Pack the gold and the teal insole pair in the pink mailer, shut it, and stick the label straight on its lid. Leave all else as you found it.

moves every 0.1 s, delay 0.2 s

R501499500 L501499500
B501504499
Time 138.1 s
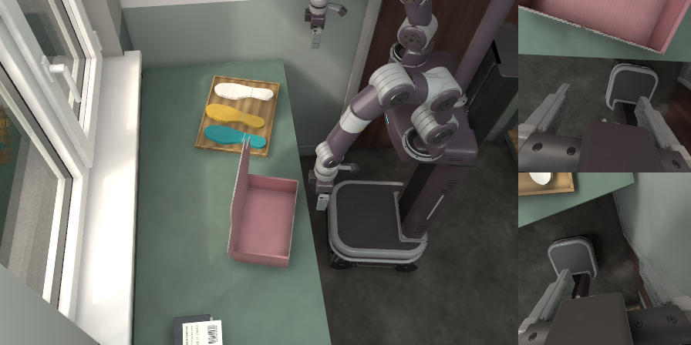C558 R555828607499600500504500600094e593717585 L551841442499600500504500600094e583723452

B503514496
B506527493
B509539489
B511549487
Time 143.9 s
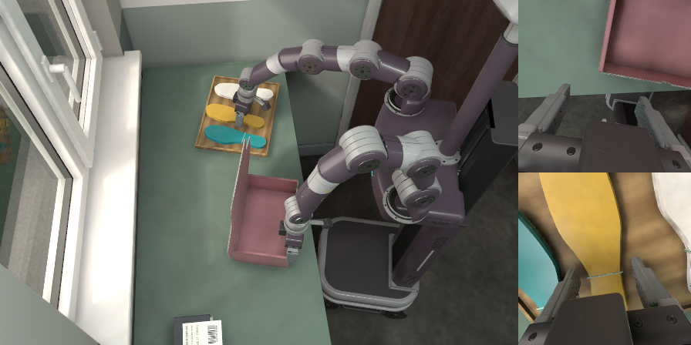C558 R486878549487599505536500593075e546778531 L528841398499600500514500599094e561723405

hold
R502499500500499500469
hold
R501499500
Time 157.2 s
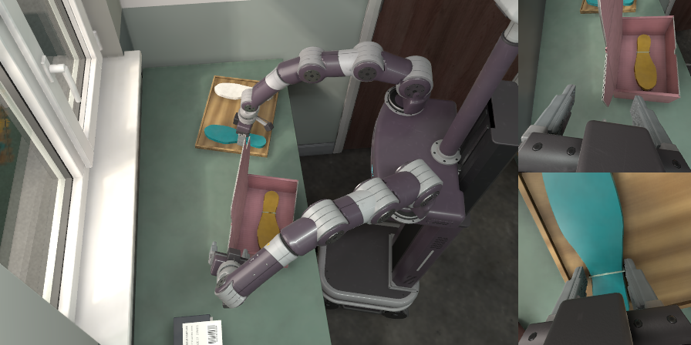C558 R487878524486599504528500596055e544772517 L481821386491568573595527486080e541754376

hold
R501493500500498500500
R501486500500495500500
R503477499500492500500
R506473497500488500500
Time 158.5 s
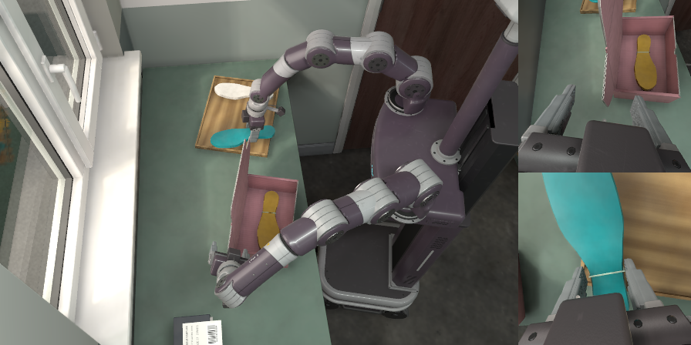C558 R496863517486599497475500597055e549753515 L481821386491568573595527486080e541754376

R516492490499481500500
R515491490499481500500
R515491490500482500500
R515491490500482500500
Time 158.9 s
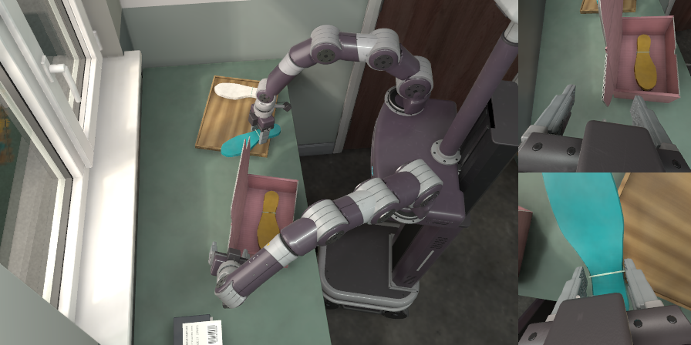C558 R502860513488599493452500587055e551749514 L481821386491568573595527486080e541754376

R515492490499482500500
R514492490499482500500
R513493489500482500500
R512493488500482500500
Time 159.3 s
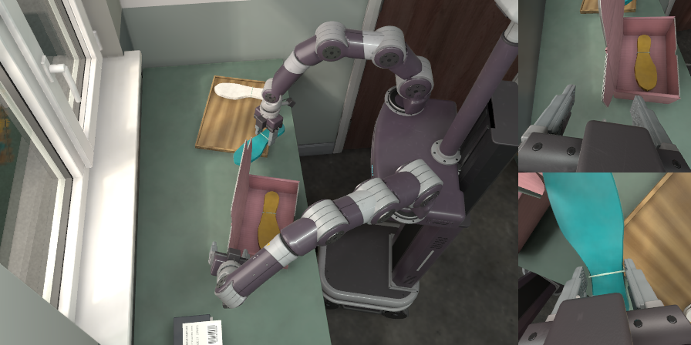C558 R508857509490599490429500571055e554744512 L481821386491568573595527486080e541755376

R511493488499482500500
R511494488499482500500
R510494487500482500500
R509495485500482499500
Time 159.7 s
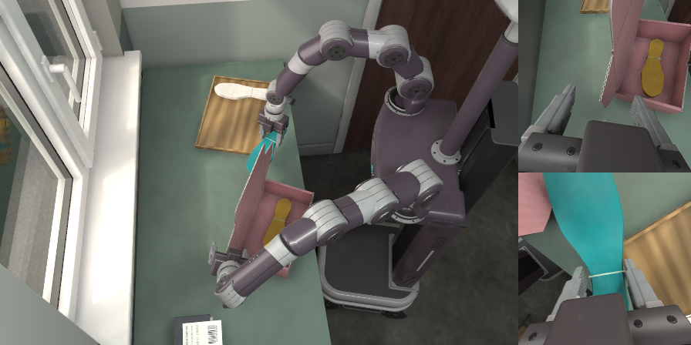C558 R513854503493599488413500549055e557741510 L481821386491568573595527486080e541755376

R508494477500488500500
R508493468499493500500
R505495458499495500500
R500497451499496500500
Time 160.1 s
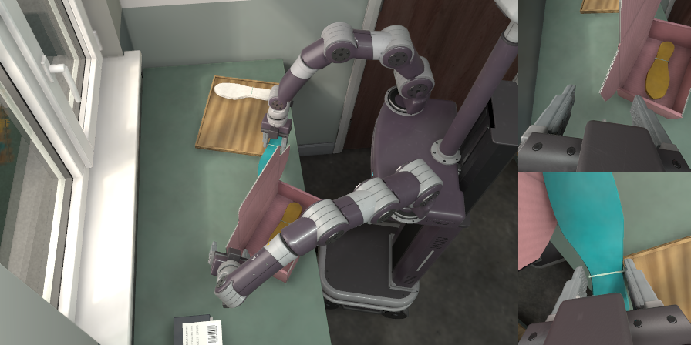C558 R516852494496599487404500529055e558738505 L481821386491568573595527486080e541754376

R497499448500496500500
R494499448499496500500
R492500448499496500500
R492500449499496500500
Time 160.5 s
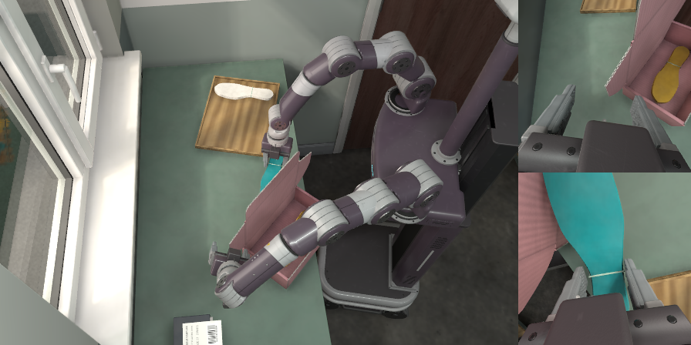C558 R516851472497599488403500522055e559739493 L481821386491568573595527486080e541754376

R493500452499496501500
R494500458499496501500
R496499470
R498499482499499500500
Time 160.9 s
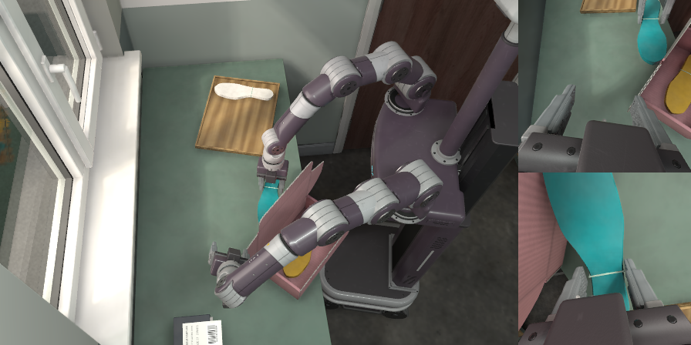C558 R512852451498599487401500516055e558745481 L481821386491568573595527486080e541754376

R498499492
hold
R501498501
hold
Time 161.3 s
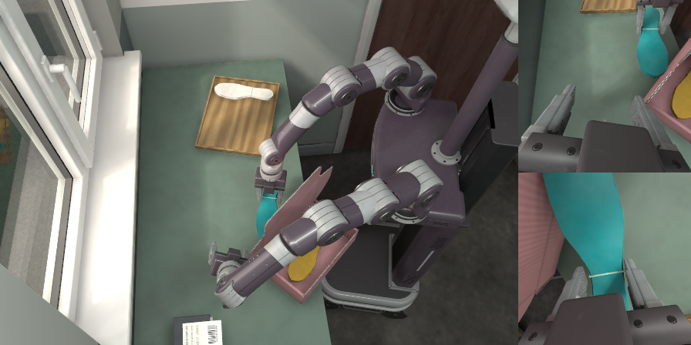C558 R511852443498599487401500515055e558749476 L481821386491568573595527486080e541754376

R501499502 L501498500
R501499507 L498494497500498500500
R501499515 L496490494500496499500
R502498529 L501489489499491497500
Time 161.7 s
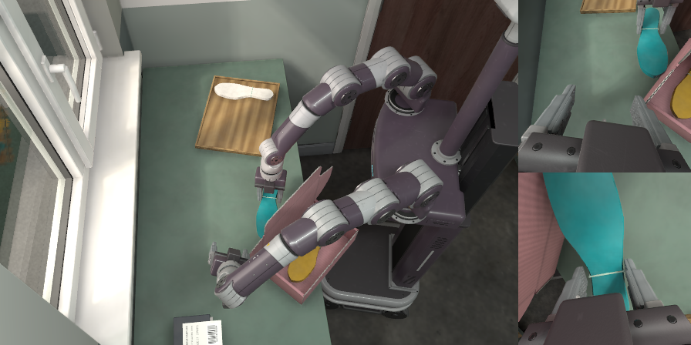C558 R511852444498599487401500515055e558749476 L481821386491568573595527487080e541754376

R503498541 L510492484498486495500
R507498550 L524498483498484494500
R510498553500500500500 L535505484498483494500
R512498554 L539509485498482494500
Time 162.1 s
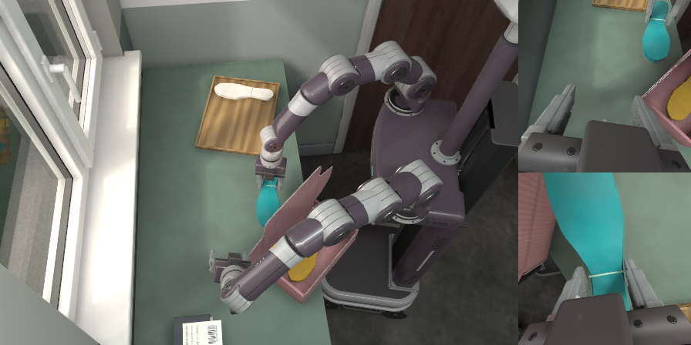C558 R511852458498599486401500515055e558745482 L482818380483570570598522502080e544750374

R513498554 L539511486498482494480
R512498555 L536514489497483493500
R512498555 L532518493497483493500
R512498555500500500500 L527525500498483493500
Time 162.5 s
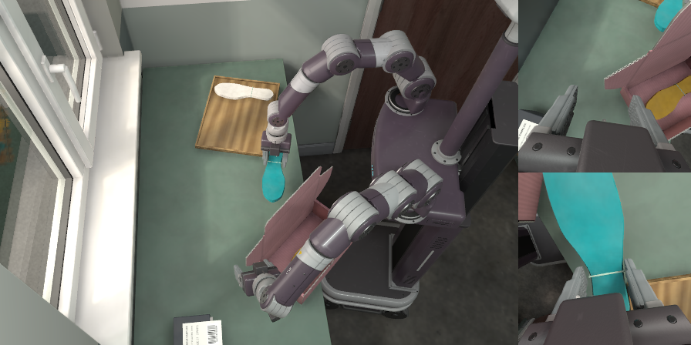C558 R517851484498599486401500515055e559739499 L500824372470574560594513531060e556734371

R512498555 L525531506498483494500
R512499555 L522536512497482494500
R512499553 L519537515497482493500
R512498551 L518538516498483493500
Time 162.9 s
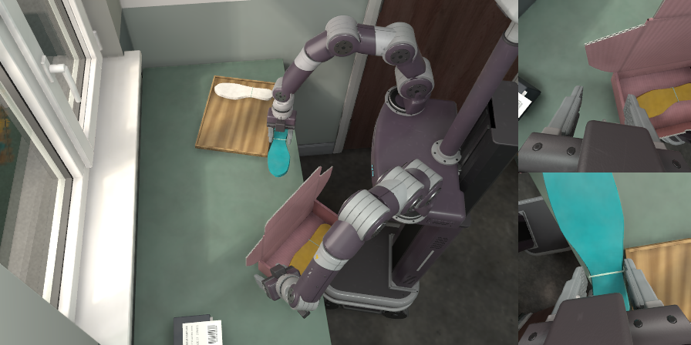C558 R522851508498599485401500515055e561736513 L511837374462579549583506555060e559733370

R510498545 L516535515498485494500
R507499533 L513526511498488496500
R505499521 L509516507498492497500
R503499510 L505507503
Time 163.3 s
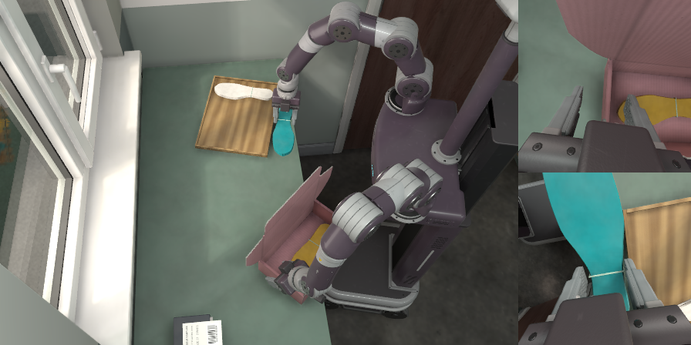C558 R526850526498599486401500515055e564736525 L517852380459583538569500572060e556738371

hold
L501499500500500500500
hold
L501500501500500500497
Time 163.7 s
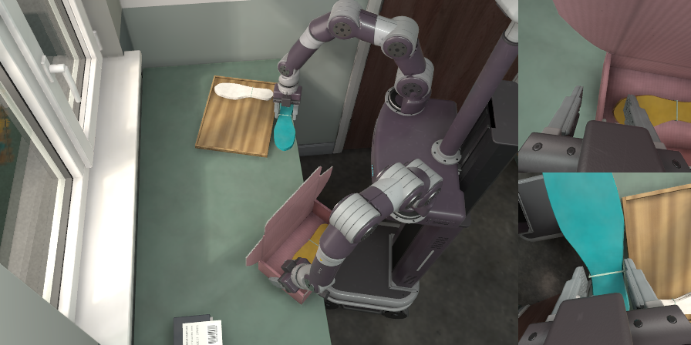C558 R526850529498599486401500515055e564736526 L518854381459584536567500575060e556739371

L501504501
L501508500500500500497
L502515500
L502522500500499500497
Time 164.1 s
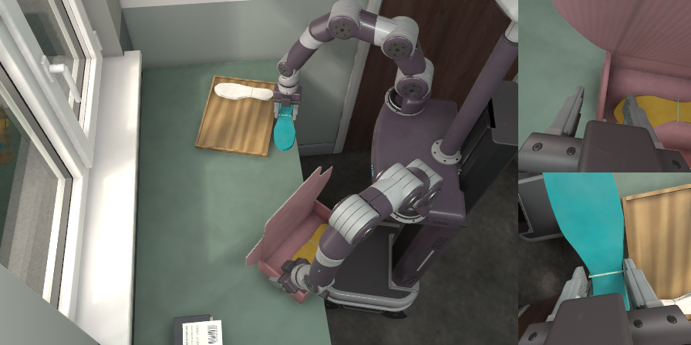C558 R526850529498599486401500515055e564736526 L518857381460584536567500575054e555741371

L502524499
L503523500500500501497
L502518500
L502511500500499500497
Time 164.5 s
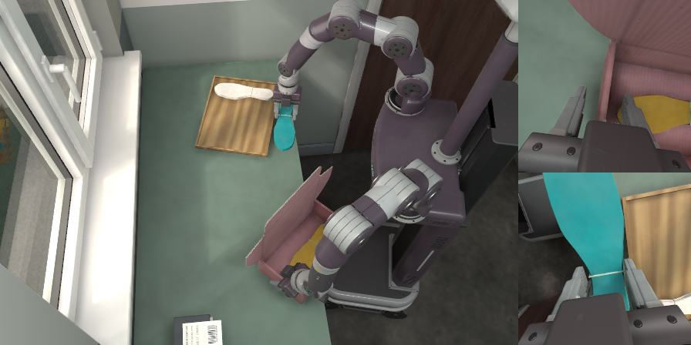C558 R526850529498599486401500515055e564736526 L519866380460584536566499575048e553748369

L502505501
L501501501499500500497
hold
L501498500500500500497
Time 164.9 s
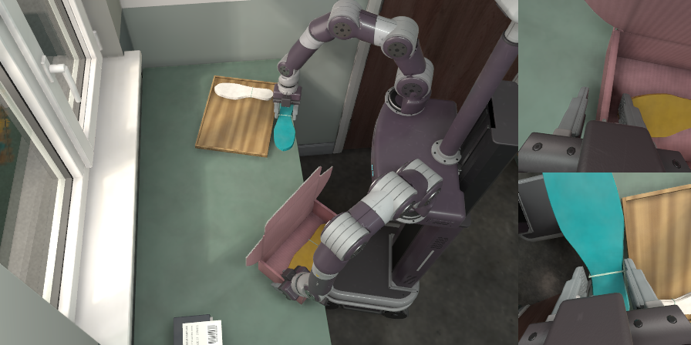C558 R526850529498599486401500515055e564736526 L519871380459584536566499575042e552754367

hold
L501499500500500500497
hold
L501499501500500500497
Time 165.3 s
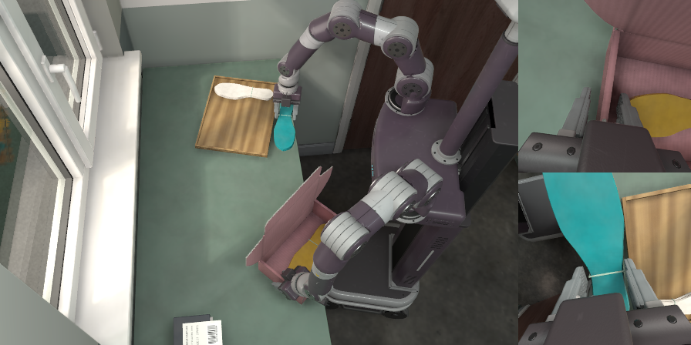C558 R526850529498599486401500515055e564736526 L519870380459584536566500575036e552754367

hold
L501499501500500500497
hold
L501498500500500501497
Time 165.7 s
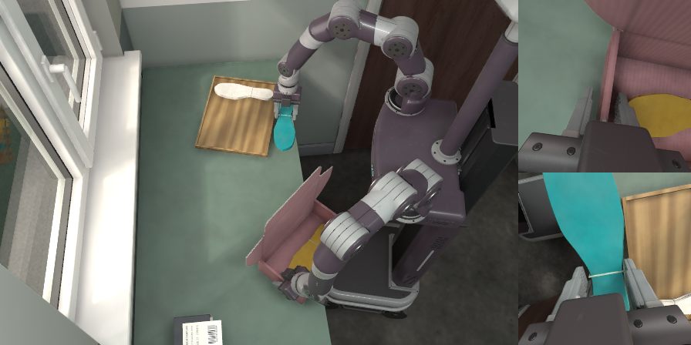C558 R526850529498599486401500515055e564736526 L519870380459584536566499575030e552754367

hold
L501499501500500500497
hold
L500499500500500500497
